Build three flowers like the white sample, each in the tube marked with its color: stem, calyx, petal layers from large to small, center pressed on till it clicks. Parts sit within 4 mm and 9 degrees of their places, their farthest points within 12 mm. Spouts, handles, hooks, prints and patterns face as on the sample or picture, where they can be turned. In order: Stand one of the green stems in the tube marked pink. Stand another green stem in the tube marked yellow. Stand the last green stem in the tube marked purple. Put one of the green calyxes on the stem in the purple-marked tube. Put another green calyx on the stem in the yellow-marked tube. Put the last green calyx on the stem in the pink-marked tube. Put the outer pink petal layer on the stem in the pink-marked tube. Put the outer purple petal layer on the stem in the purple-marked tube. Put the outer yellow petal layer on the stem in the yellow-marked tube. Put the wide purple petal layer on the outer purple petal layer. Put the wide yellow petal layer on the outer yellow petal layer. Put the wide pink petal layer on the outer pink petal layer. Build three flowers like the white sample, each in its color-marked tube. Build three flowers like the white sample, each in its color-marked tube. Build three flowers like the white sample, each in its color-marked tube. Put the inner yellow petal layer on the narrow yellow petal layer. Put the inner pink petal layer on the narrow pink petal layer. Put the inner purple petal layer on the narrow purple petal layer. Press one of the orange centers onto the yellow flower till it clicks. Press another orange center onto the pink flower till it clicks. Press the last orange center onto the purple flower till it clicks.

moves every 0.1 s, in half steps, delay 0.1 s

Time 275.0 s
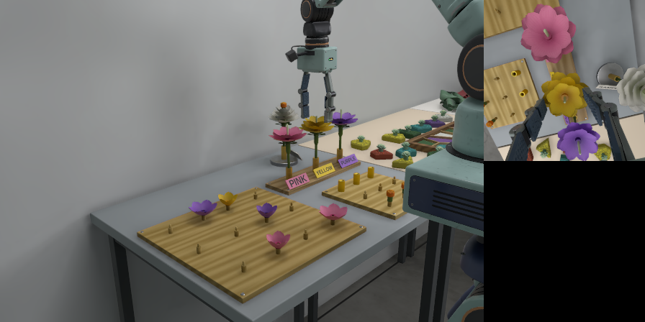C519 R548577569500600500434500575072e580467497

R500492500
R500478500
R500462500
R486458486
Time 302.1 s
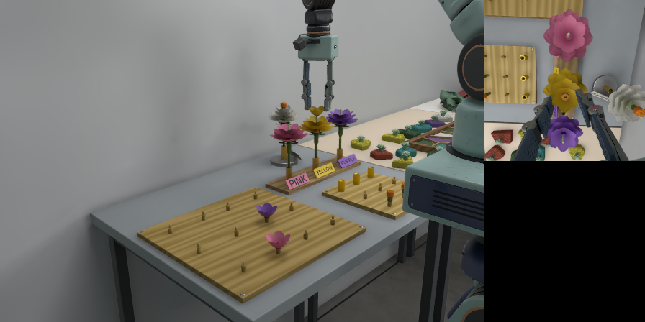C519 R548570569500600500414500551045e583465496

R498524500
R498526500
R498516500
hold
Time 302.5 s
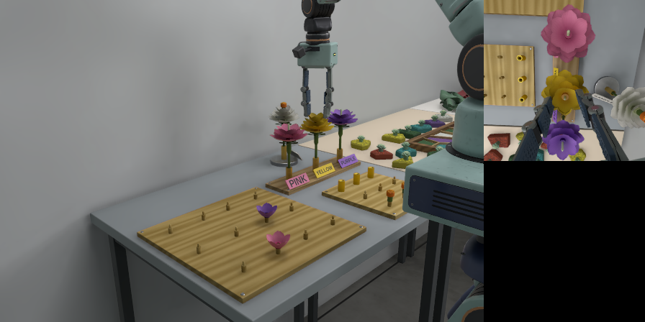C519 R548574569500600500414500551045e582466497

hold
R500500500500500500512
hold
hold
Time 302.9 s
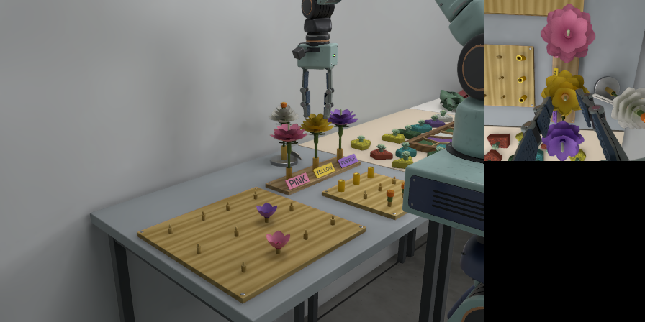C519 R548574569500600500414500551056e582466497

hold
hold
R500494500
R500486500
R500470500
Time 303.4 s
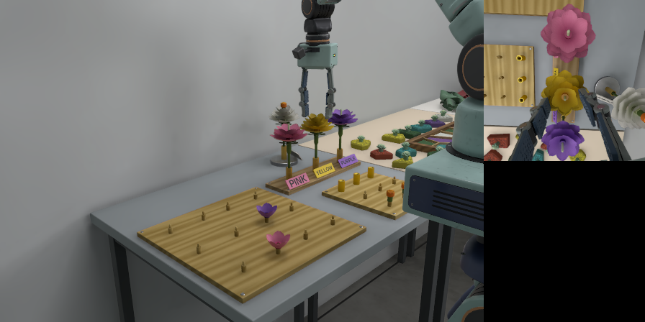C519 R548574569500600500414500551057e582466497

R499458494
R489464465
R478480430500504500500
R470496411500508500500
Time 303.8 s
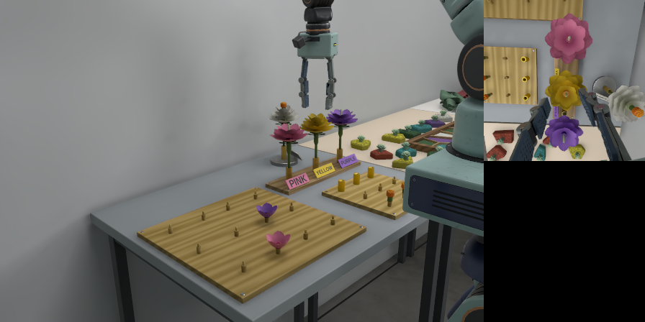C519 R547566564500600500414499551057e583460490

R469508403500510500500
R471518405498512498500
R469522403498514498500
R469526403500514500500
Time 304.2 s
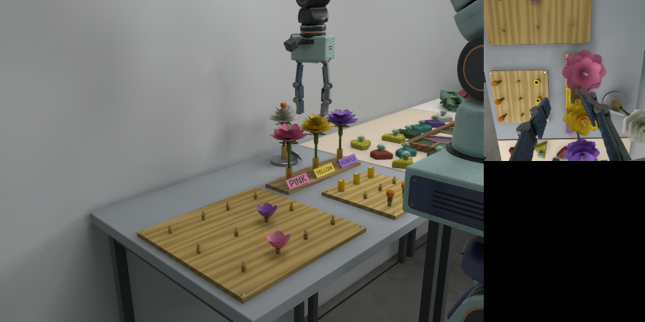C519 R541568545500600501418500557057e582454481

R471526405500514500500
R471528405498514500500
R469530405498514500500
R469530405498514500500
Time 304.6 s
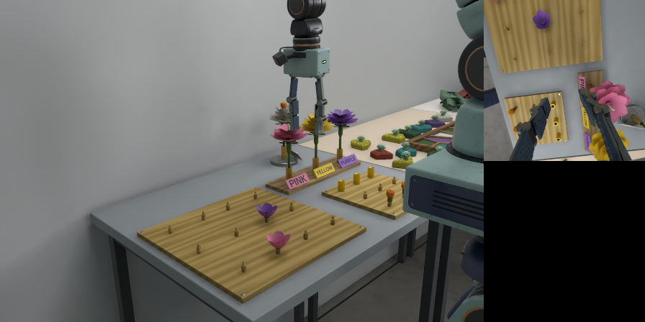C519 R534574524500600501425500566057e580450472

R471530405498514500500
R471532409500514500500
R469534409500514500500
R469534407498514500500
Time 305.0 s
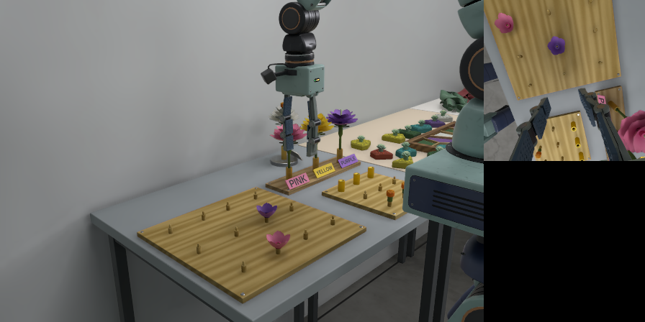C519 R527581503500600501432500574057e576449465

R471536409498514500500
R471538409500514500500
R471538409500514502500
R472540411498514502500
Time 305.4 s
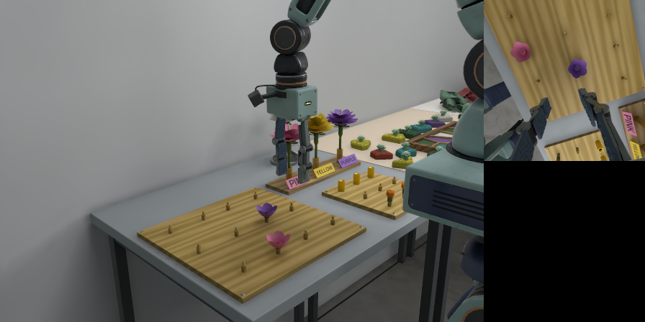C519 R521589483501600501441500580057e569450460

R472542411498512500500
R470544413498512500500
R473540421500510500500e450522460
R480532440
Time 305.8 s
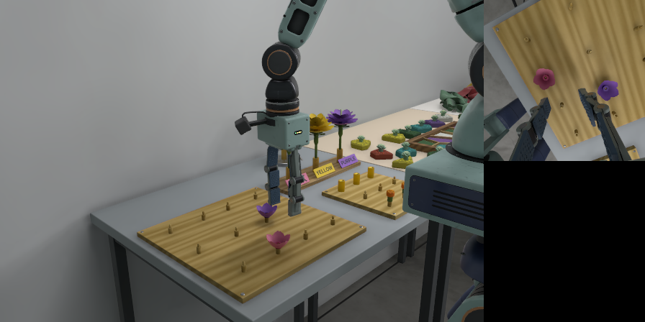C519 R514600461500600500450500586057e556454451

R486522459
R495510480
R499502496
R500500500
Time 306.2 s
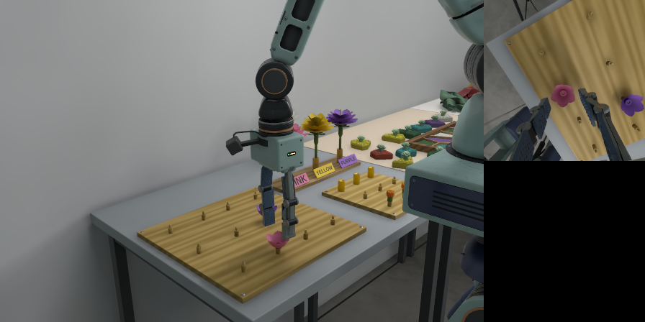C519 R512604453501600501451500587057e552456448

hold
hold
R500506498500504500500
R499514496500508500500
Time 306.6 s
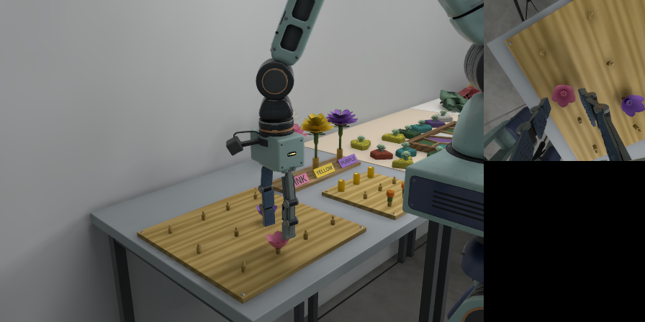C519 R511604453500600500452500588057e552457448

R499520496
R500520498
R500512500
hold
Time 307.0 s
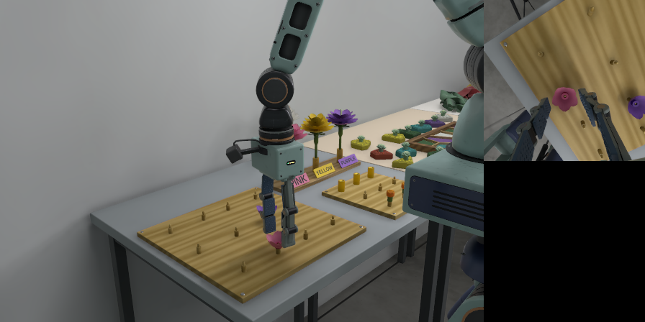C519 R511608452500600500454500589057e549459448

hold
R500500500500500500486
hold
hold
hold
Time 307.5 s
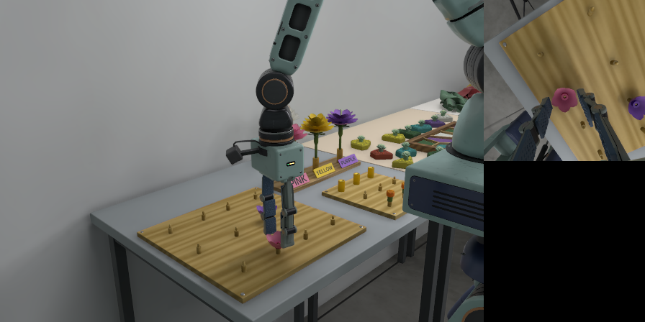C519 R511608452500600500454500589045e549459448

R500500500500500502496
hold
R500500500500500500500
hold
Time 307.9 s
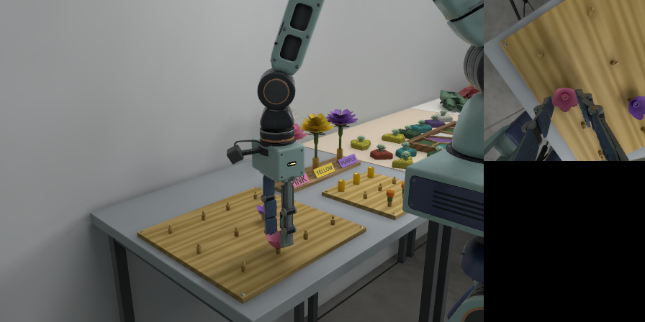C519 R511608452499600500454499589045e549459448

R500498500
R500494500
R500488500
R500476500
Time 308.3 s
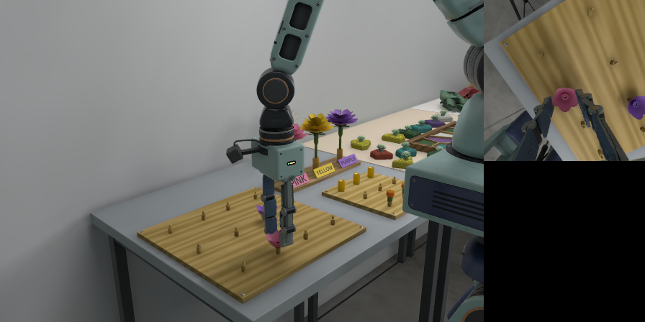C519 R511608452500600500454500589045e549458448

R501462504
R504448532500498500500
R510442561500494500500
R513446583498488498500
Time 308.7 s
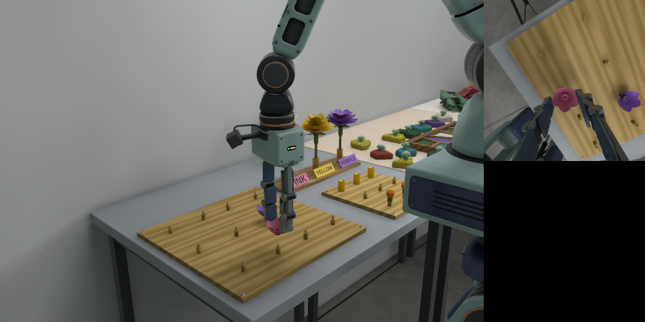C519 R512599455500600501453499588045e556454448

R515452595498482498500
R515460597500482500500
R516462599502480500500
R516464601502480500500
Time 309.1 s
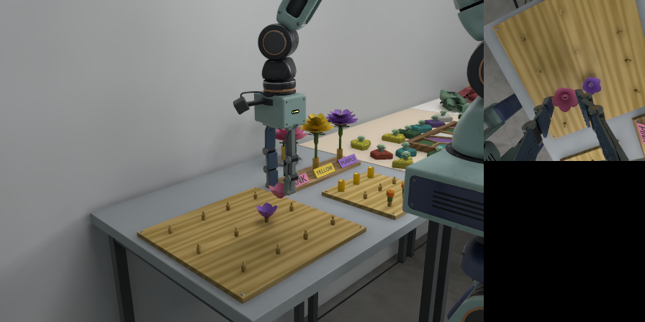C519 R515587478500600499442500581045e569450458

R516464601500480500500
R516464601500480500500
R516466601502480500500
R516468603502480500500
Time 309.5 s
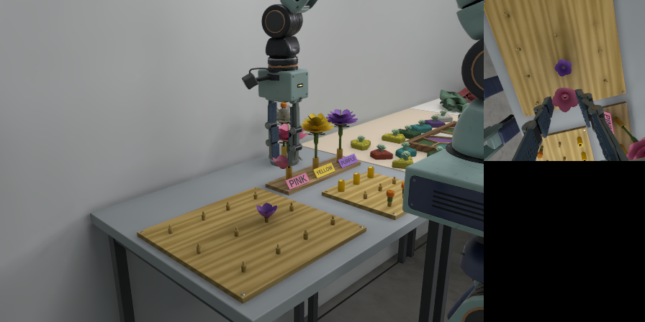C519 R518580498500600499431500573045e573450464

R516470601502480500500
R516470603502480500500e503514534
R516470603500480500500
R516470601500480500500
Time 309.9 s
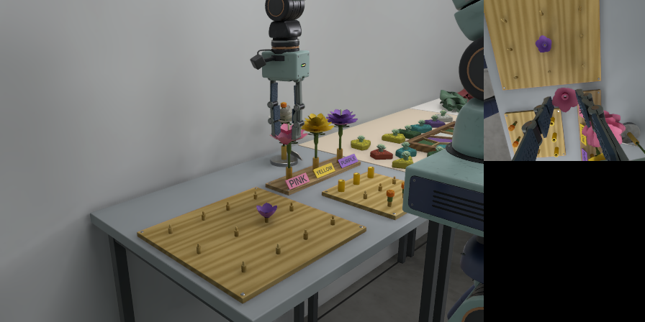C519 R522573521500600500421500561045e575452472

R516472599502484500500
R510478575502490500500
R506486548
R503492524
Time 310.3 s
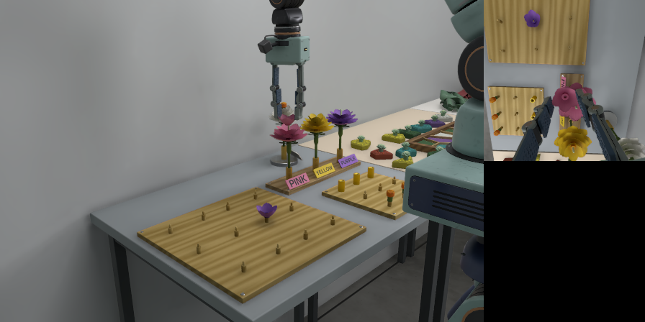C519 R525566542500600499414500551045e575457482

R501498508
hold
hold
R502502512
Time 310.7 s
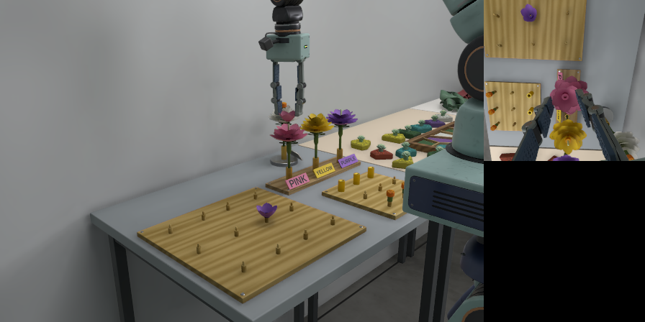C519 R526566544500600500414500551045e575457482

R503504522
R505508525
R505510522
R502512514
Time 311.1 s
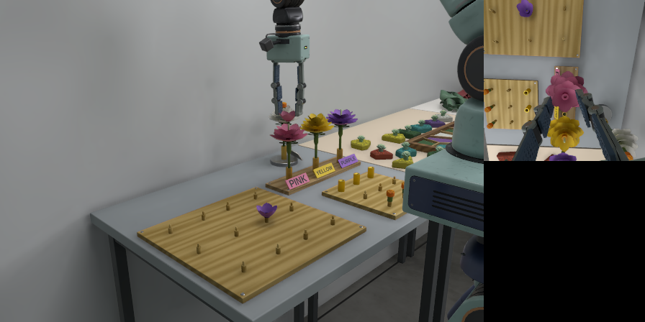C519 R526567549500600500414500551045e575460486

R501516504
R500516500
R500518500
R498524500
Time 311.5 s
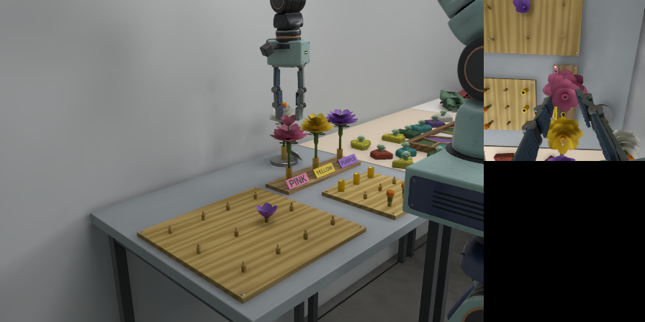C519 R526570549500600500414500551045e574461487

R500526500
R500516500
hold
R500502500
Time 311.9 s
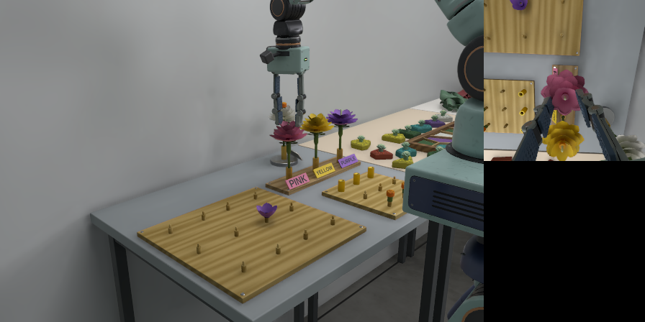C519 R526574550500600500414500551045e573462488

hold
R500502500500500500512
hold
hold
hold
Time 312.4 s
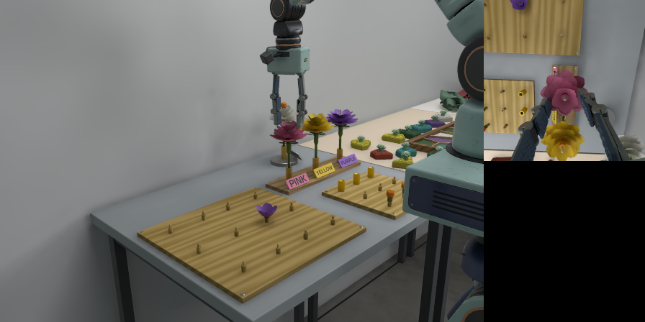C519 R526575550500600500414500551057e573462488

R500498500
R500494500
R500486500
R500470500
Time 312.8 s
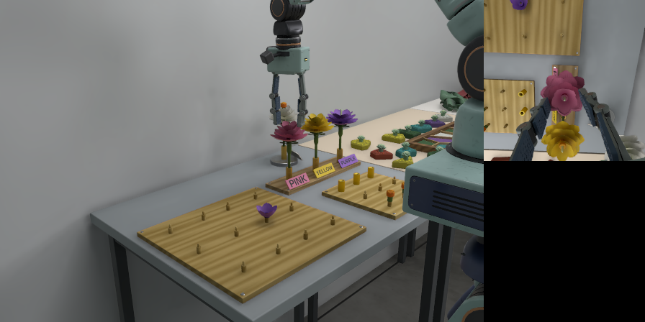C519 R526574549500600500414500551057e573462488

R497460494
R489480465500504500500
R479508432500510500500
R472532413500518500500
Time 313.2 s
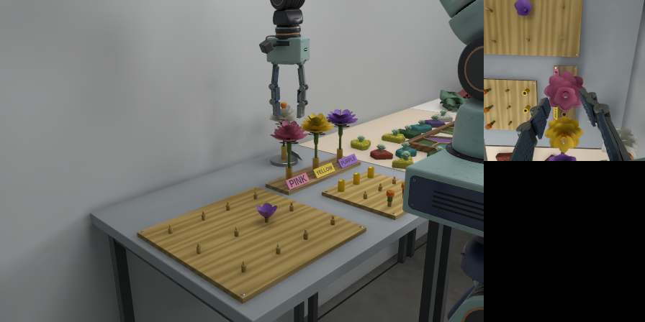C519 R525569544500600500415500553057e574458482

R472546411500524500500
R474556413500526500500
R474560413500526500500
R474560413500526500500
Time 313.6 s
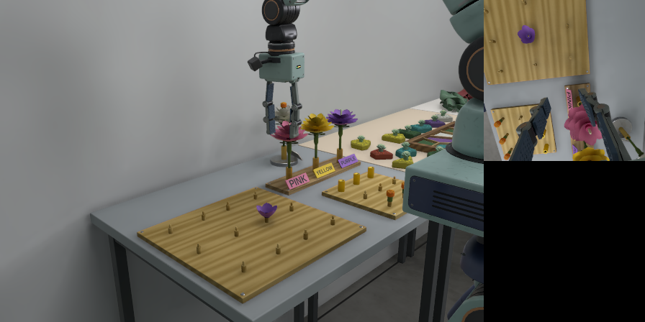C519 R519579525500600501426499567057e569456476

R474560415498528500500
R475560417498528500500
R475560417500526500500
R473558417500524500500
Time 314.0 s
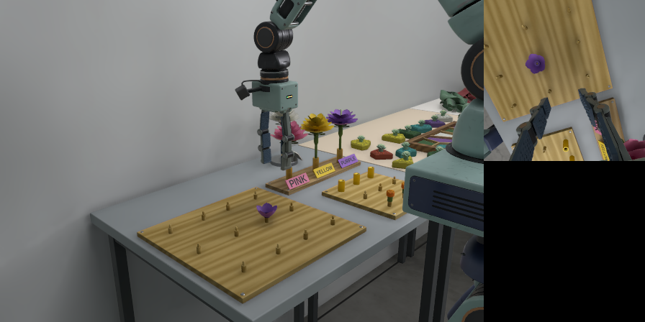C519 R513593506500600500442500581057e560458471

R475554419500524500500e449516467
R481538438500516500500
R486522457
R495510480
